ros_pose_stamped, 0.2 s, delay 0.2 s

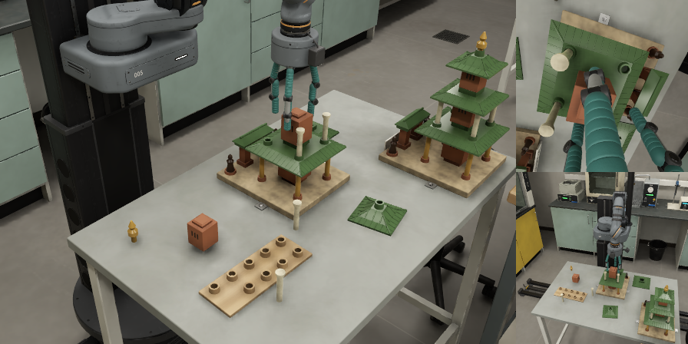R 460 170 189, 0 -1 -100, -49 -87 1, 80. Camera 1225 -765 856, -56 60 -57, 73 68 0
pose: {position: {x: 0.4600, y: 0.1704, z: 0.1893}, orientation: {x: 0.967, y: -0.255, z: 0.001, w: 0.005}}
gripper: {position: 0.0800}

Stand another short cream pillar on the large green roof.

pose: {position: {x: 0.4613, y: 0.1680, z: 0.2181}, orientation: {x: 0.967, y: -0.255, z: 0.001, w: 0.005}}
gripper: {position: 0.0400}
